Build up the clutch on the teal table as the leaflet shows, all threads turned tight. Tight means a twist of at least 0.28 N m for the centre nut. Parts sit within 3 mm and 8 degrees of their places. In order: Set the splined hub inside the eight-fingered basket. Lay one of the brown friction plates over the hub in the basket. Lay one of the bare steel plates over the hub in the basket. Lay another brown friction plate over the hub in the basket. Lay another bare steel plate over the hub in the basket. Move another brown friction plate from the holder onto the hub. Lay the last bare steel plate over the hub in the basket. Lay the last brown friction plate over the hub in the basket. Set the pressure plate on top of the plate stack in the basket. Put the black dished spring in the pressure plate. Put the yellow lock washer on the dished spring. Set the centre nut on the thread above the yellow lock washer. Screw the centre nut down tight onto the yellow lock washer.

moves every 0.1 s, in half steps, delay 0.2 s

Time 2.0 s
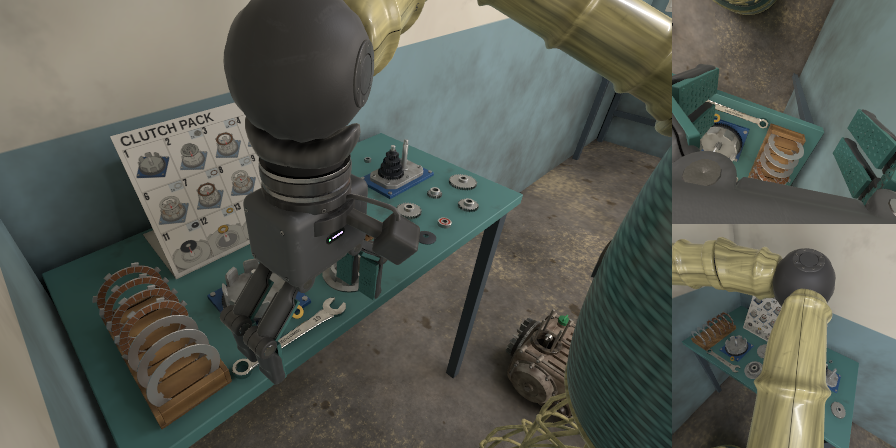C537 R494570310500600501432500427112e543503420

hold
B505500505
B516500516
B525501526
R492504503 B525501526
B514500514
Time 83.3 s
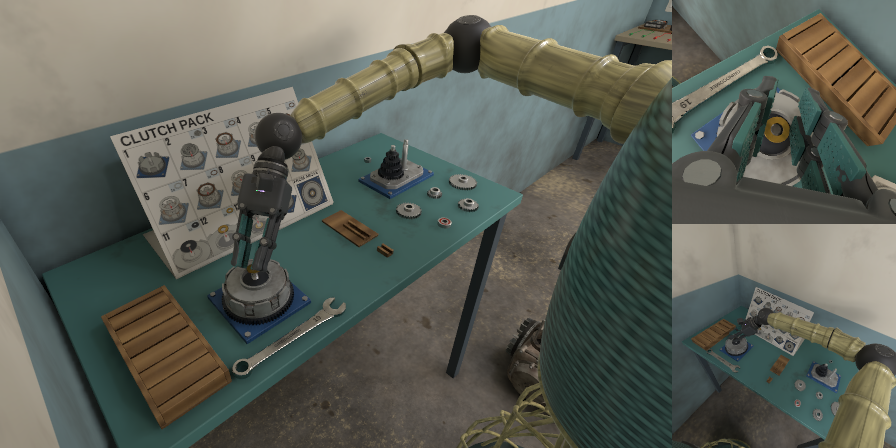C537 R461615382481567429403497523024e572553487

R499516496
R500516500
R501512502500500500510
R500504500500500500507
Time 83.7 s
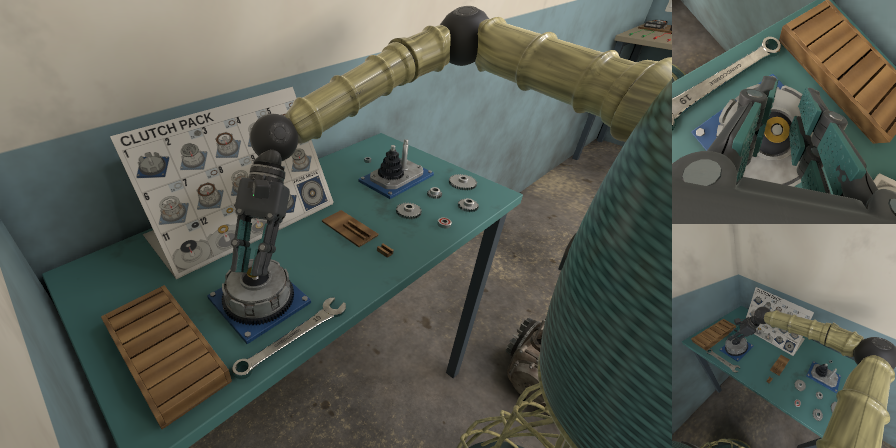C537 R460618381483573433403498523024e569549485

hold
R500500500
hold
hold
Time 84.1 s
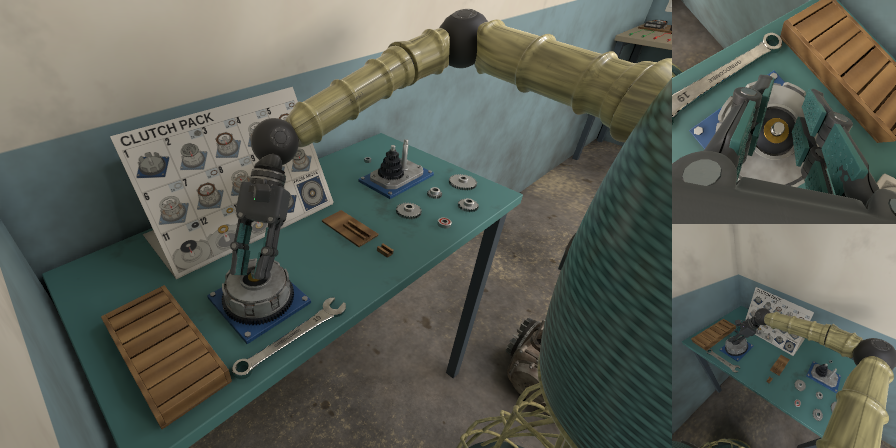C537 R460619382483572433403498523031e569550485

R501478502
R506460513
R522470550
R540494589500500500497e570502540
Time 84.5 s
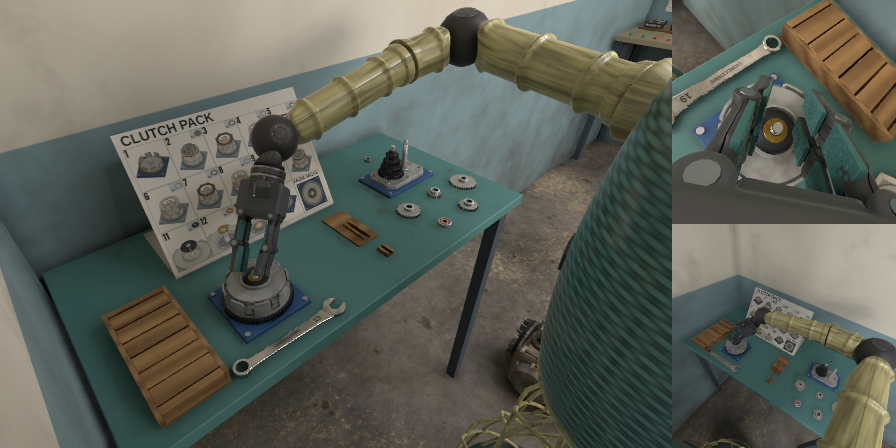C537 R461616382483572433403498523031e569549485

R550508614503500501500e585502544
R551514620508500497500
R553518619516502494500
R552518621522502493500
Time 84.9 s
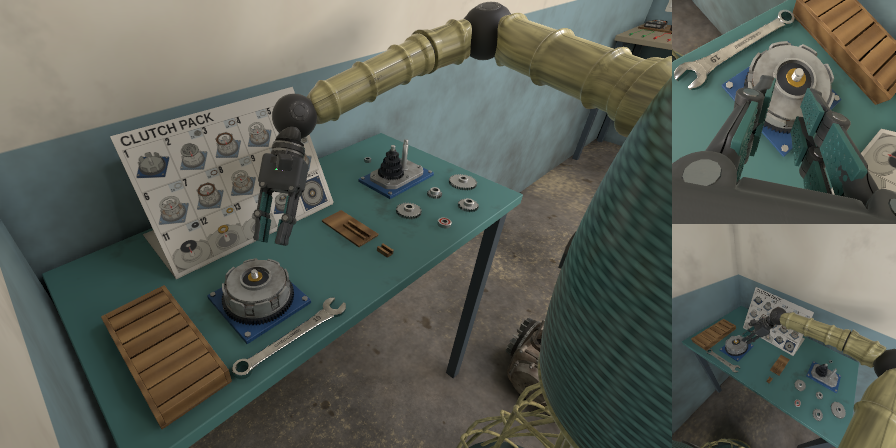C537 R470615403482574435403497524029e583548493

R554518623525502491500
R554518623527502489500
R554516623529502490500
R554516623532502490500
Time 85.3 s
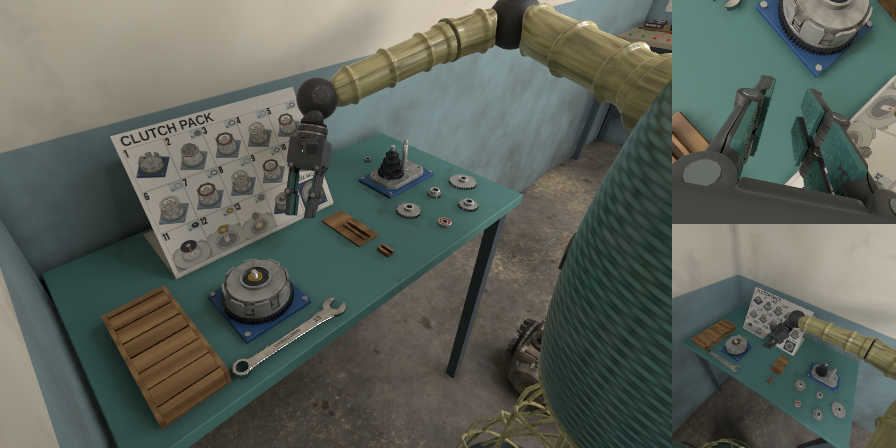C537 R481619430485584447403499525028e599544498

R554518623534504489500
R553518626534504489500
R552516624533502488500
R553516626531504489500
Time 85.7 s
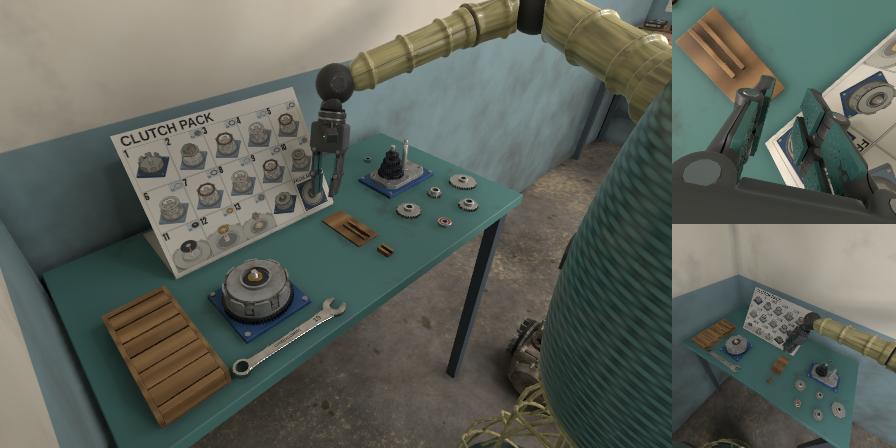C537 R495623460491595471404499528028e614535501

R552516624529504490500
R555516625528502491500
R554516623523502492500
R552514624520502494500
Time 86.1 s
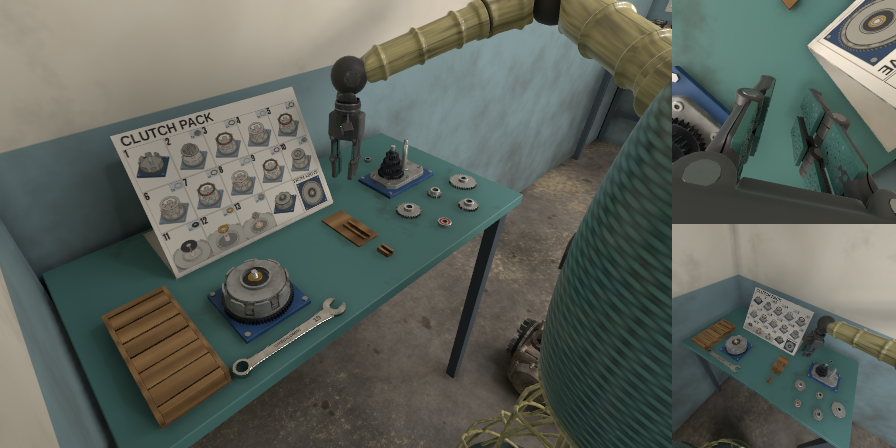C537 R505626484496599489405500530028e620532501

R551514622
R549516616
R539516590
R525512558
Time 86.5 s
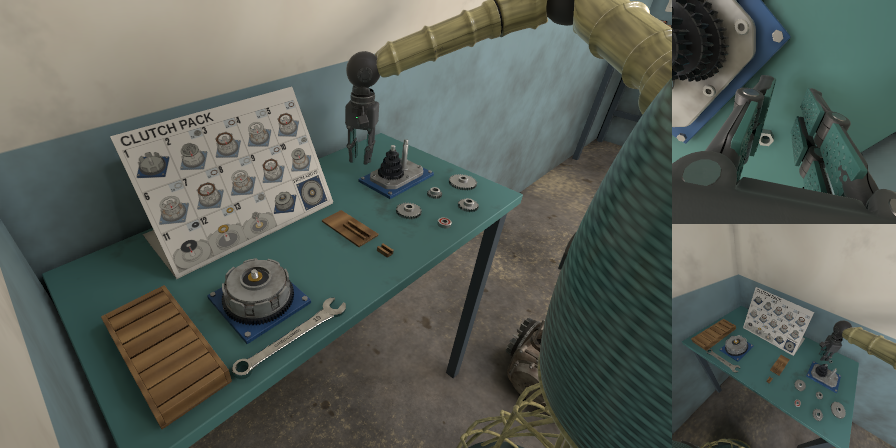C537 R517630512500600499405500531028e630532502

R512504528
hold
hold
hold
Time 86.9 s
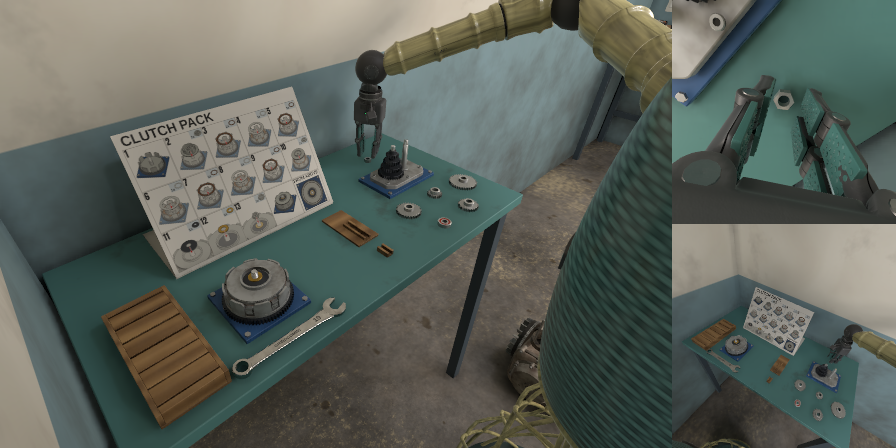C537 R522632523500600499405500531028e634535503

hold
hold
R498498497
R496498498
hold
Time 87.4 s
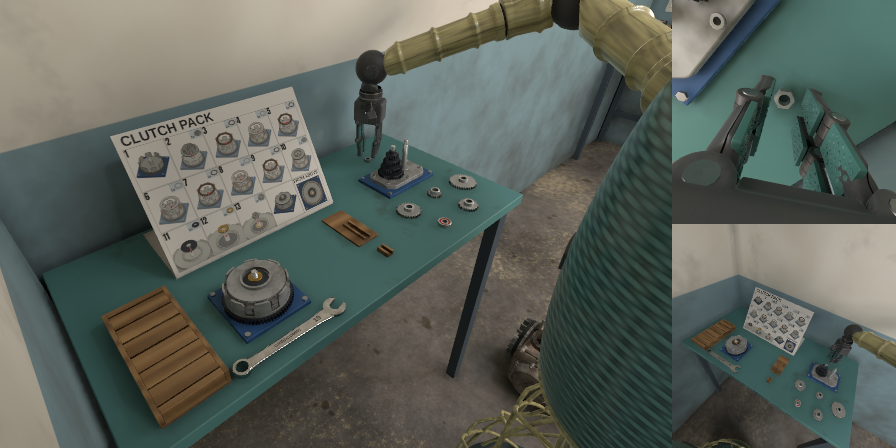C537 R522632523500600500405500531028e634535503

hold
hold
R502512499502484499500
R503524498502472499500
R501528497500480500500
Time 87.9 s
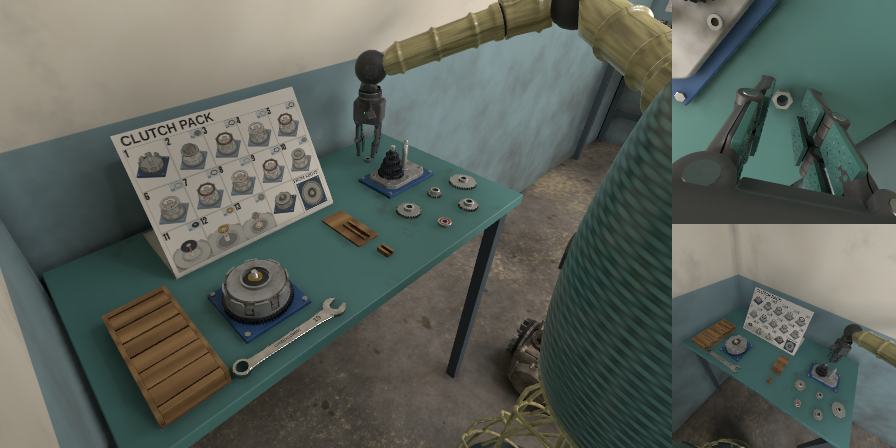C537 R522632523500600500405500531028e634535503

R499524498
R502512499
R502502499
hold
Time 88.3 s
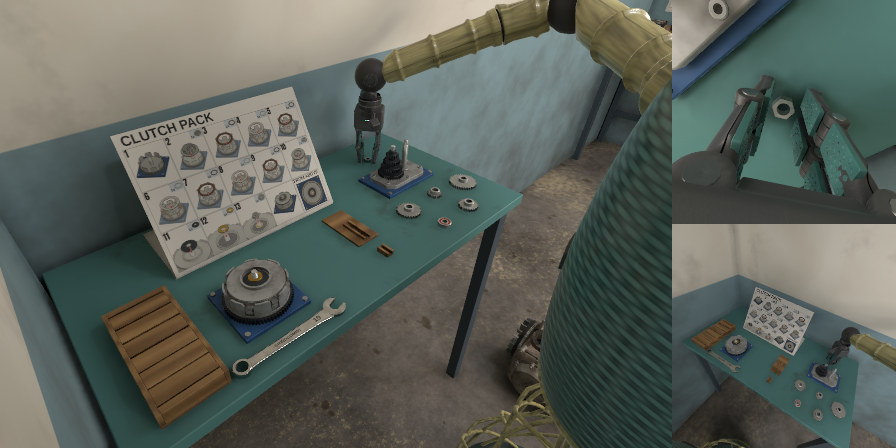C537 R522638522500600500402500518028e633537503

R499498498500500500472
hold
hold
hold
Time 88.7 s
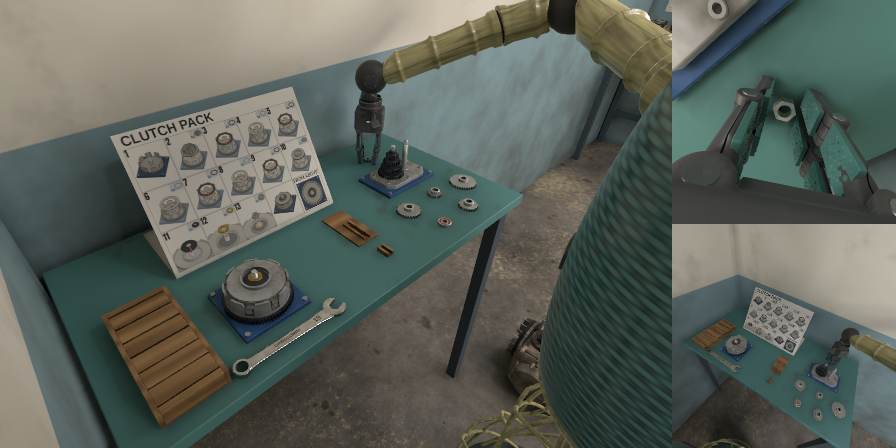C537 R522638522500600500402500518028e633537503

hold
hold
R496474493
R491450479
R474444440
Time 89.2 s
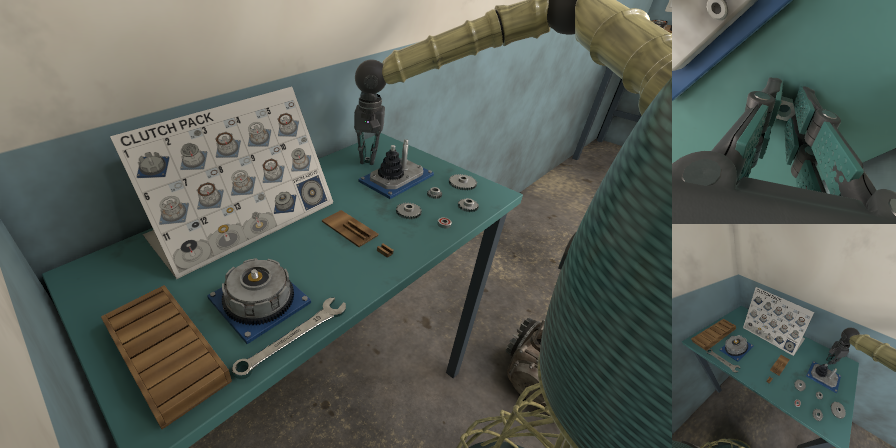C537 R522638522500600500402500518015e633537503

R458452401500496500500
R446464384500484500500
R446474380499470498500
R448478379499454498500
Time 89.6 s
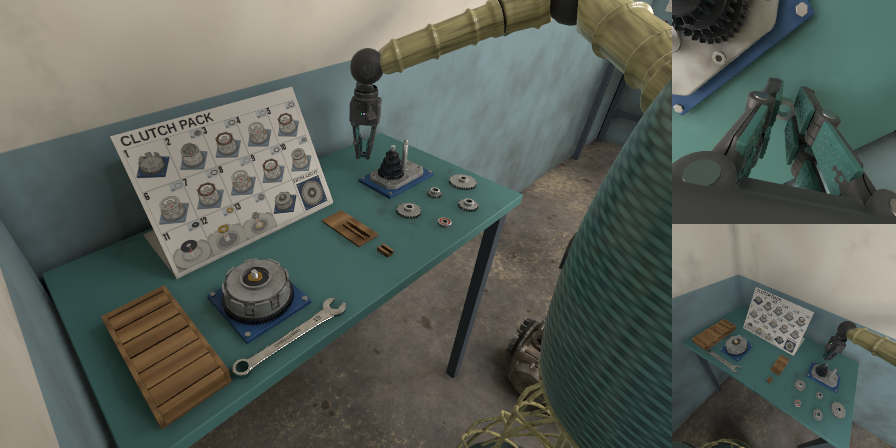C537 R517627510500600500401500517015e631531502

R446482377498440501500
R446486377498432501500
R446486380498426501500e430496485
R447488381498422501500e426502482
